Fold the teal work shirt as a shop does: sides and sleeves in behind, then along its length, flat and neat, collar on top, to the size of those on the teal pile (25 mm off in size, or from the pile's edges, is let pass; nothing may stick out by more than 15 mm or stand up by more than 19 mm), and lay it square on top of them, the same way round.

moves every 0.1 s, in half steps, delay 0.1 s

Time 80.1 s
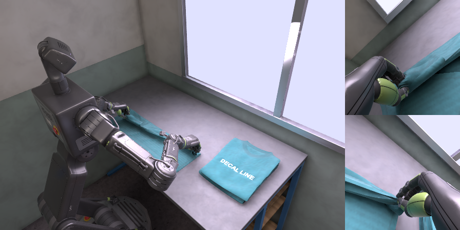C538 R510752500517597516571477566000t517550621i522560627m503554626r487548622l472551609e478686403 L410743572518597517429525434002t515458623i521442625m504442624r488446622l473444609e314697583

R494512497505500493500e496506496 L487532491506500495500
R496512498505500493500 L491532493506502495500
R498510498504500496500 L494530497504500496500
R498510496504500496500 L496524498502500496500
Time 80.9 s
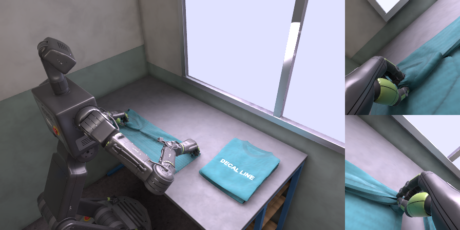C538 R509756499524595522569468565000t517550621i522560627m503554626r487548622l472551609e476689402 L407755570524595522431532436001t516458623i521442625m504442624r488446622l473445609e311701578

L498498500
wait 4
L498498502
hold
hold
hold
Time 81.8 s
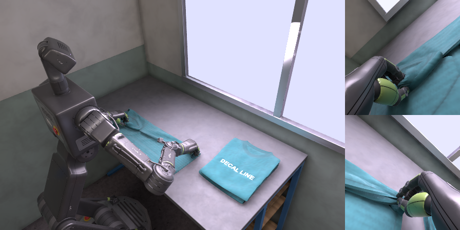C538 R509756499524595522569468565000t517550621i522560627m503554626r487548622l472551609e476690402 L407755571524595522431532436001t516458623i521442625m504442624r488446622l473445609e311701578

hold
Rt499501499r500501500
R498496500t499495501i499492497m501500499r500504500l500504500
Rt498489503i499496499m501503500r500508500l501506500
Rt498487503i499497499m500504500r500508500l500507500
Rt498489502l500505500
Rt499495501l500503500
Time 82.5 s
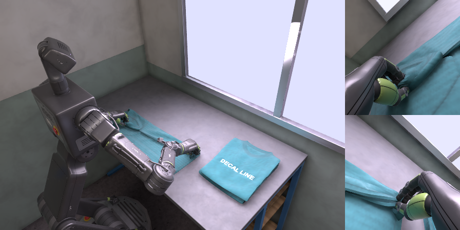C538 R509756499524595522569468565003t515539624i521557626m504557625r487556622l472558609e476689402 L407755571524595522431532436001t516458623i521442625m504442624r488446622l473445609e311701578

Rt500496501i500503500m500503500r500504500l500504500 L498496498t500496498i500505498m500501500r500499500l500499500
Rt500498500 Lt500501500i500502499m500499500r500497500l500497500
R498496498l500503500 Lt500506502i500499500m500498501r500494500l500494500
Lt500507502i500498501m500498501r500494500l500494500
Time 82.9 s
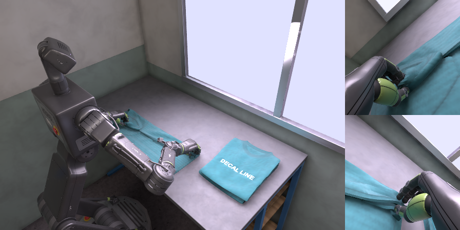C538 R509756499524595522569468565011t515534625i521559626m504560625r487560622l472562609e476689402 L407755570524595522431532436003t515460623i521442625m504442624r488444622l473443609e311701578

Rt500497500i500503500m500503500r500503500l500503500 L500498500t499510502i500495501m500496501r500493500l500493500
R498496500i500503500l500503500 Li500496500
L498496500t500504500m500497500
Rm500501500
